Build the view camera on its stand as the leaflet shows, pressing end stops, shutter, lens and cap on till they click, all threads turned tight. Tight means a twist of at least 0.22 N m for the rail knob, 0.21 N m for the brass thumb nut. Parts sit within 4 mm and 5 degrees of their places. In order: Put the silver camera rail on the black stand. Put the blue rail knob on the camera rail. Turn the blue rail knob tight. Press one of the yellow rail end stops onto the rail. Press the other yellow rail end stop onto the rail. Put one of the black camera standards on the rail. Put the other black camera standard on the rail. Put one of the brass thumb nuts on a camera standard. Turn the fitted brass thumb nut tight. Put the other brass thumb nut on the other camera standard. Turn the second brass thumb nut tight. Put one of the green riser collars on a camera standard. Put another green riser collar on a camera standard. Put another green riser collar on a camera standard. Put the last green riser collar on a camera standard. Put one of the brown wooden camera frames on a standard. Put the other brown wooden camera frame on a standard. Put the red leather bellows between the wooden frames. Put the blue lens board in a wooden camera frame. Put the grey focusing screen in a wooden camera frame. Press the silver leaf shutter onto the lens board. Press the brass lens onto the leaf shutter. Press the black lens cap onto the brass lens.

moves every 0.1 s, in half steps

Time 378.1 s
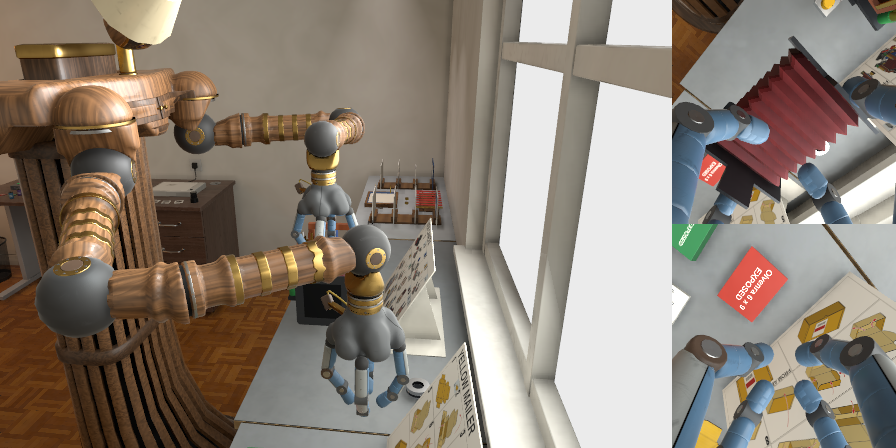C520 R506651435500600500599500484037t500472679i528500679m500528679r472500679e405581406 L489622539501600499516501599145t500583679i532500671m500418679r467500672e502561643

L499422570
L497430578
L497434584
L498444588e474452578
L497450592e464436590
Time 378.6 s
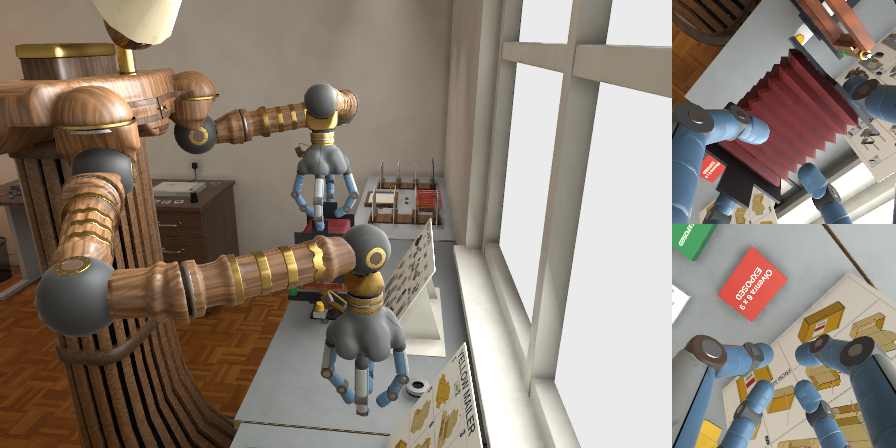C520 R506651435500600500599500484037t500472679i528500679m500528679r472500679e405581406 L488604560501600499516501599145t500583679i532500671m500418679r467500672e497550663

L496454596e460454591
L495458598e459480587
L499464601e448470590
L499470601e437458593
L496476602e435476591
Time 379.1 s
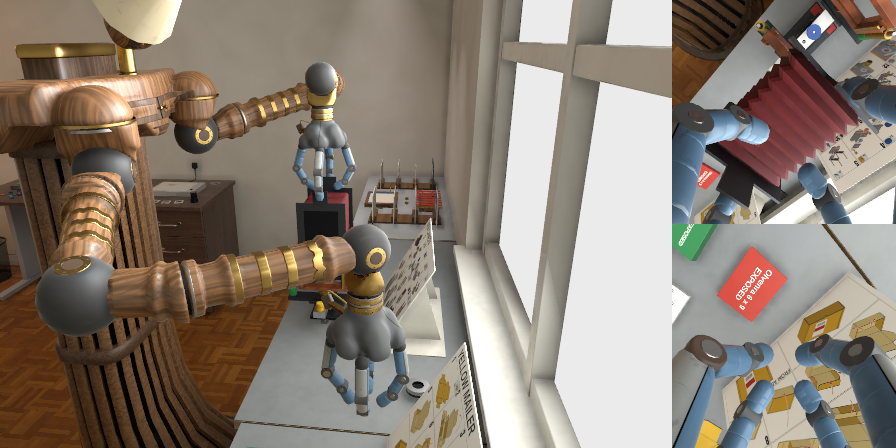C520 R506651435500600500599500484037t500472679i528500679m500528679r472500679e405581406 L488594586501600499516501599145t500583679i532500671m500418679r467500672e483539690

L496480604e439506585
L498488605e435514583
L499498601e421488581
L498510588e427488568
L497520569e448512551
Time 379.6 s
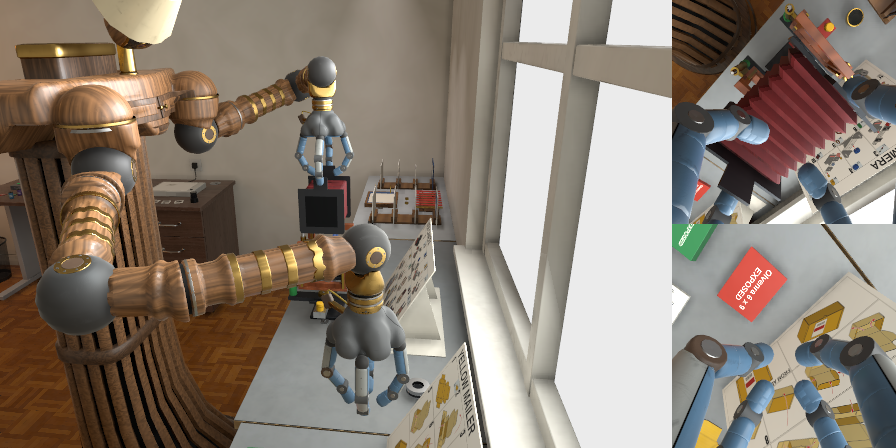C520 R506650435500600500599500484037t500472679i528500679m500528679r472500679e405581406 L488593613500600499516501599145t500583679i532500671m500418679r467500672e462538713

L498530541e474524528
L499532518
L499520504
hold
hold
